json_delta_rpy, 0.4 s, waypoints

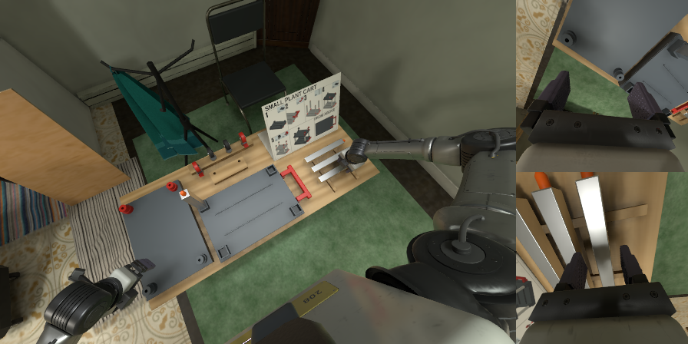R 311 -565 77, 1 -18 -98, -100 -2 0, 55. L 287 340 265, 8 -2 -100, 47 -88 6, 94. Base. Head -29 69. Camera 209 -27 869, 32 -17 -93, -48 -88 0

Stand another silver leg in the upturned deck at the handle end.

{"right": {"position": {"x": 1.2, "y": -7.2, "z": -51.3}, "rotation": {"roll": 0.3, "pitch": 0.5, "yaw": -0.7}}, "base": {"forward": 0.0, "left": -0.1, "turn_left": 0.0}}
